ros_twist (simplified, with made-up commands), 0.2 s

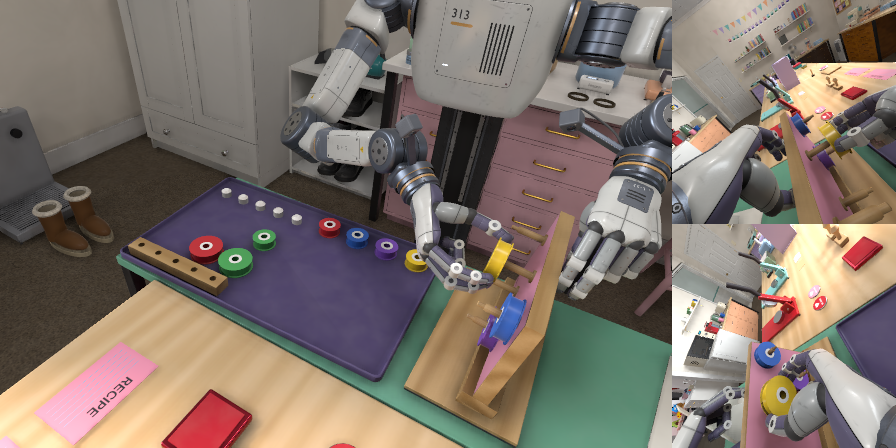R 594 141 158, 9 99 -10, 87 -13 -48, 51, tips 15 13 125, 24 79 125, 6 80 125, -10 43 56, -22 42 51. L 587 237 162, 28 -16 -95, -96 4 -29, 46, tips 15 -16 124, 24 -77 125, 7 -77 125, -10 -40 66, -21 -39 59. Base. Camera 1086 122 535, -73 -31 -60, -43 90 6

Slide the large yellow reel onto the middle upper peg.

right_twist: {linear: {x: 0.004, y: 0.059, z: -0.004}, angular: {x: 0.00, y: 0.00, z: 0.00}}
right_gripper: {position: 0.036}
right_thumb: {thumb_x: 0.000, thumb_y: 0.000, thumb_z: 0.000}
right_index: {index_x: 0.000, index_y: 0.000, index_z: 0.000}
right_middle: {middle_x: 0.000, middle_y: 0.000, middle_z: 0.000}
right_ring: {ring_x: 0.000, ring_y: 0.000, ring_z: 0.000}
right_little: {little_x: 0.000, little_y: 0.000, little_z: 0.000}
left_twist: {linear: {x: 0.000, y: 0.000, z: 0.000}, angular: {x: 0.00, y: 0.00, z: 0.00}}
left_gripper: {position: 0.046}
left_thumb: {thumb_x: 0.000, thumb_y: 0.000, thumb_z: 0.000}
left_index: {index_x: 0.000, index_y: 0.000, index_z: 0.000}
left_middle: {middle_x: 0.000, middle_y: 0.000, middle_z: 0.000}
left_ring: {ring_x: 0.000, ring_y: 0.000, ring_z: 0.000}
left_little: {little_x: 0.000, little_y: 0.000, little_z: 0.000}
cmd_vel: {linear: {x: 0.000, y: 0.000}, angular: {z: 0.00}}
